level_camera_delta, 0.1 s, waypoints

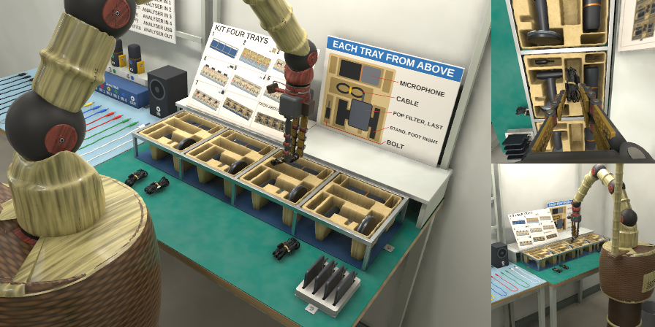R 155 670 1161, 1 100 1, 61 -1 79, 30. Base. Camera 825, 2 52 85, 100 -4 0

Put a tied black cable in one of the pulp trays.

R500506501500500500471 B500500500
